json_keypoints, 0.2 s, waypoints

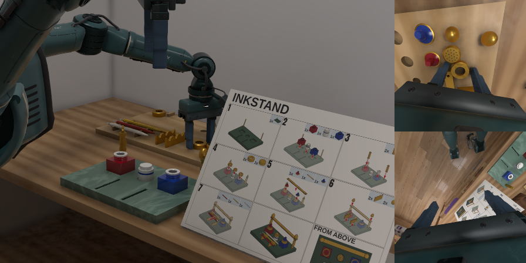R 332 -117 401, 0 0 -100, 0 100 0, 110. L 525 491 30, 0 0 -100, -92 -38 0, 52. Base. Camera 213 -1132 613, 17 93 -32, 98 -17 3
{"right": {"points": [332.2, -117.3, 521.2, 332.1, -182.3, 401.2, 332.1, -52.3, 401.2]}, "left": {"points": [525.1, 491.0, 149.5, 491.7, 477.2, 29.5, 558.6, 504.9, 29.5]}, "base": [0.0, 0.0, 0.000]}

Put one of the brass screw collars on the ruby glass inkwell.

{"left": {"points": [525.3, 490.9, 149.8, 510.4, 484.7, 29.7, 540.4, 497.1, 29.8]}}
